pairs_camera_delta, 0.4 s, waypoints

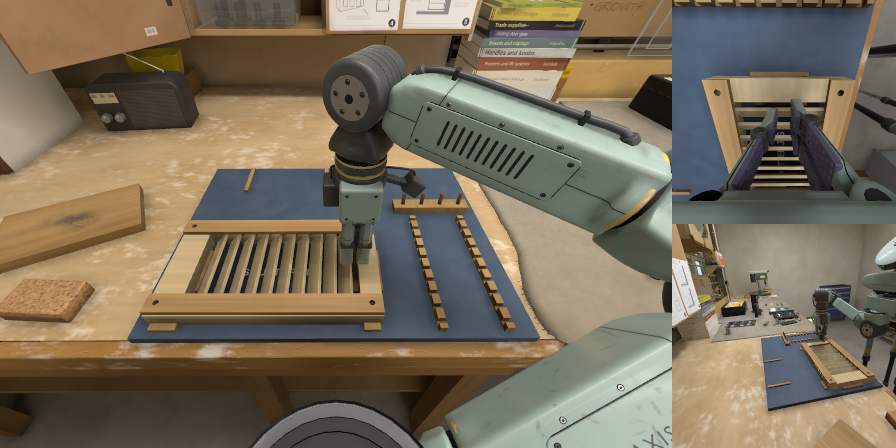R 30 39 461, 0 73 69, 0 69 -73, 16. Base. Head 0 44. Camera 434, 0 -72 -69

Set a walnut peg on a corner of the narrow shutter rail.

position x=+81 y=-91 z=+95 rotation rx=+0.3 ry=+0.1 rz=-0.2 | head pan=+0.1 tilt=+0.0
